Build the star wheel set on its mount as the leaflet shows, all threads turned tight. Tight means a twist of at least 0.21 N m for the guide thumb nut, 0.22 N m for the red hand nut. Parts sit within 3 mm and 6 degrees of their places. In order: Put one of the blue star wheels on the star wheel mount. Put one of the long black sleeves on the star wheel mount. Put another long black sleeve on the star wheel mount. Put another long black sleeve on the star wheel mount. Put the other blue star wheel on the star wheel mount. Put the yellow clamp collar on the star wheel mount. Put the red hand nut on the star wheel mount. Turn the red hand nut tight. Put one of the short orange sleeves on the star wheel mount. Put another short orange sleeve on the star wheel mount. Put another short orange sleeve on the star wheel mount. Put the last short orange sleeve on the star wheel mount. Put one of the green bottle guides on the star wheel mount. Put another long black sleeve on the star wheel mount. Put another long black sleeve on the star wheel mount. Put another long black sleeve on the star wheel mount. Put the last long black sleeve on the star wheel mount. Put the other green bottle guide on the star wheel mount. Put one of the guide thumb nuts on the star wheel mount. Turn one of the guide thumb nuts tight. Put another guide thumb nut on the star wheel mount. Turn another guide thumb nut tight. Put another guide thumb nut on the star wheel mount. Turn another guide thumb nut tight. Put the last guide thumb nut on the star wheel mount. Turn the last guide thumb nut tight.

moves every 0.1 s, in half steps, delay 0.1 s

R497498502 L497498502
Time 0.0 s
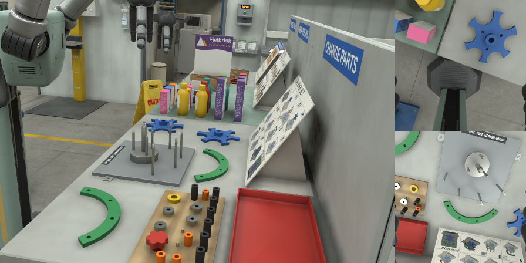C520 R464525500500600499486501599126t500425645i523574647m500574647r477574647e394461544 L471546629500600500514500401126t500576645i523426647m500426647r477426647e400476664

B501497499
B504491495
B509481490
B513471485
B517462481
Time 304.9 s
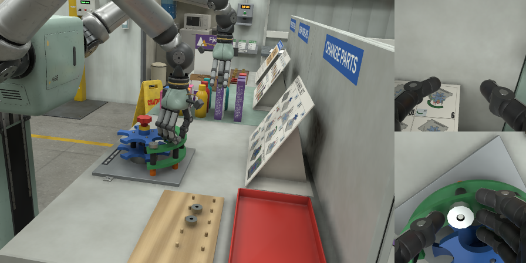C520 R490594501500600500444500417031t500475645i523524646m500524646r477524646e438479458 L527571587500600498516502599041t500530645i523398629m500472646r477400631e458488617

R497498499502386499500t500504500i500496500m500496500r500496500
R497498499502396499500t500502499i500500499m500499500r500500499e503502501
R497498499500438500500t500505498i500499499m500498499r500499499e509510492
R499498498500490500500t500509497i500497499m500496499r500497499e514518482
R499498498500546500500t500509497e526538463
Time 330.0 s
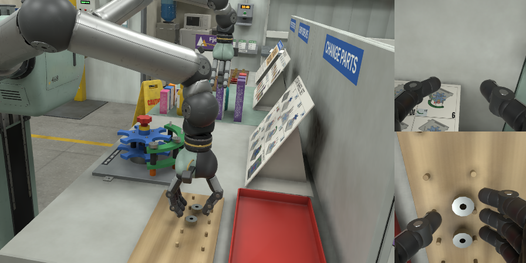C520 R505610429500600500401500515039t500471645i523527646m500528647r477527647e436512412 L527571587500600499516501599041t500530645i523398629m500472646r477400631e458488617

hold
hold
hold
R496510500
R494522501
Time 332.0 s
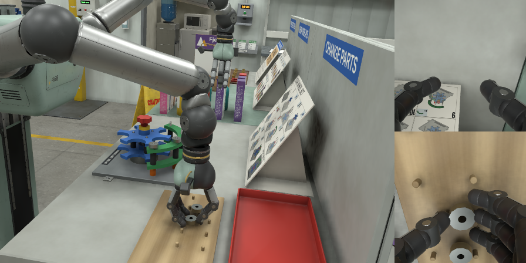C520 R504616430500600500401499515022t500481644i523517646m500521647r477516646e437516411 L527571587500600499516501599041t500530645i523398629m500472646r477400631e458488617

R494438532500462500500
R490438560500438500500
R489446580500426500500
R488454590502422499500
R487462593502422499500e513460544
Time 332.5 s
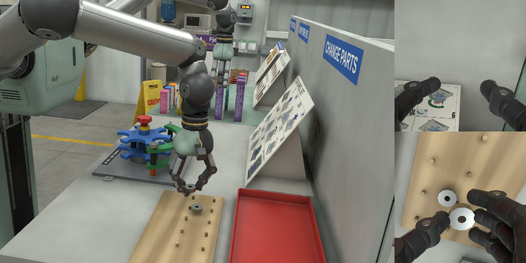C520 R503601444500600500406500466022t500481644i523516646m500521647r477515646e436507414 L527571587500600499516501599041t500530645i523398629m500472646r477400631e458488617

R487466593499422498500
R487470593499422498500
R488470597500422500500
R488472597500422500500
R486476596502422499500
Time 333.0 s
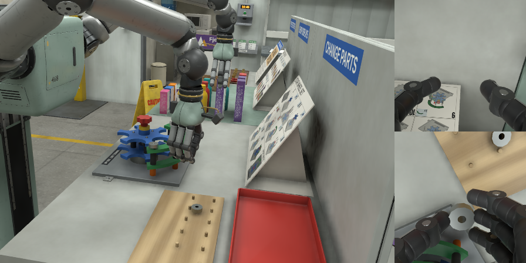C520 R500593470501600500454500411022t500481644i523516646m500521647r477515646e440497427 L527571587500600499516501599041t500530645i523398629m500472646r477400631e458488617

R485478597502422499500
R486480596499422498500
R485480597499422498500e512472575
R486482598500422500500
R486486596500424500500
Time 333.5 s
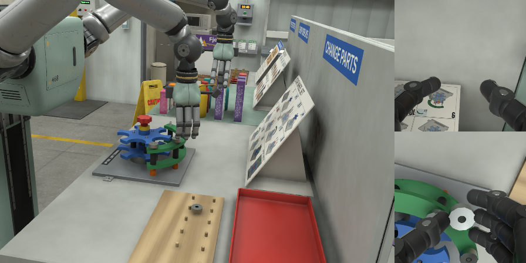C520 R496587496501600500526500404022t500481644i523516646m500521647r477515646e443489444 L527571587500600499516501599041t500530645i523398629m500472646r477400631e458488617

R489490592501426497500
R487494581501434497500
R488500568500444500500
R492510547500458500500
R495518526500474500500
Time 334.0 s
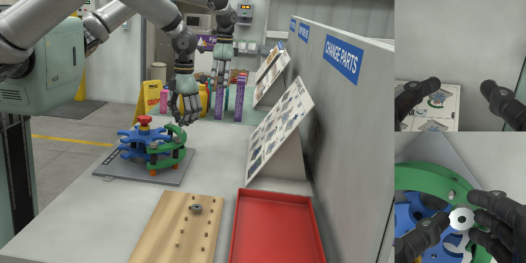C520 R493587519502600500577499436022t500481644i523516646m500521647r477515646e444485462 L527571587500600498516502599041t500530645i523398629m500472646r477400631e458488617

R496514512502488499500
hold
hold
hold
hold
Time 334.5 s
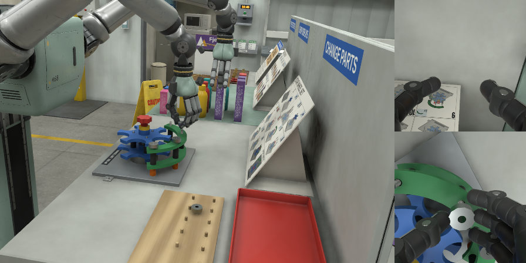C520 R493589521502600501582499443022t500481644i523516646m500521647r477515646e445486465 L527571587500600499516501599041t500530645i523398629m500472646r477400631e458488617

hold
R498500497
R497500495
R497498495
hold
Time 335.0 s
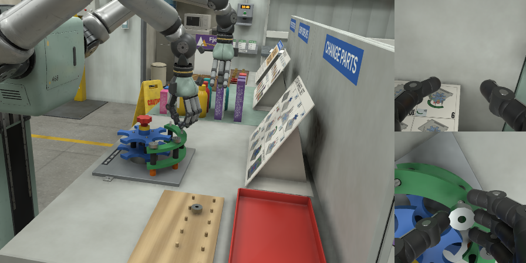C520 R493589521502600501582499443022t500481644i523516646m500521647r477515646e445486465 L527571587500600498516502599041t500530645i523398629m500472646r477400631e458488617

Rm500493498
hold
R497500499499500498500
R497504499495500496500
R497508499
R497506499
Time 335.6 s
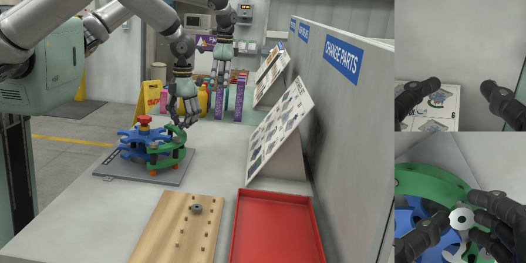C520 R493590521503600499582496443022t500481644i523516646m500521647r477515646e445486466 L527571587500600498516502599041t500530645i523398629m500472646r477400631e458488617

R497506499
R496508498
R496508498
R497508499
hold
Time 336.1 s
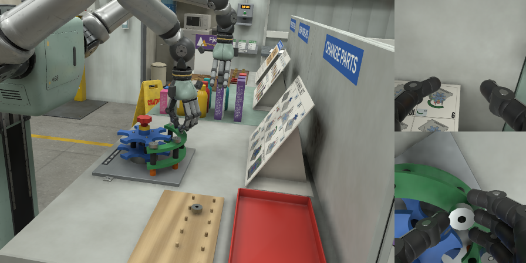C520 R493592521504600499582496443022t500481644i523516646m500521647r477515646e446487467 L527571587500600498516502599041t500530645i523398629m500472646r477400631e458488617

R499500498
hold
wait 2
R496502498t500504499i500499500m500492497r500499500
R496506498499506498500t500505499
R499506498499544498500
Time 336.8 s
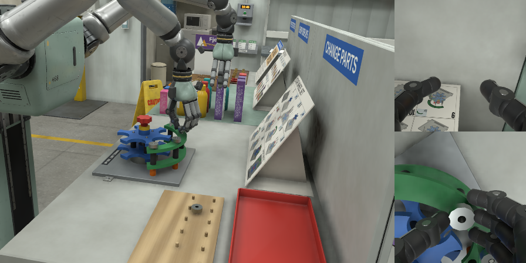C520 R493593521504600499582496443022t500481644i523516646m500520647r477515646e446488467 L527571587500600498516502599041t500530645i523398629m500472646r477400631e458488617

R499502498500586500500
R499500498500606500500t500505499m500493498
R500500500500608500500t500504499
R500500500500608500500
R499500498500610500500t500503499i500501500m500494498
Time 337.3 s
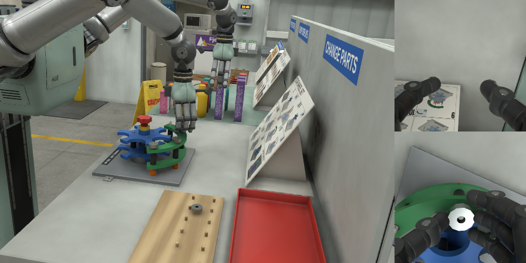C520 R493594522502600496523496403022t500480644i523515646m500520646r477514646e450494466 L527571587500600498516502599041t500530645i523398629m500472646r477400631e458488617

R501500497499610498500r500501500
R501500497499608498500e508514505
R501500497500610500500e505510504
R501500497500608500500t500504499m500493498e504506502
R501500497500608500500t500505499i500499500r500499500e503508498
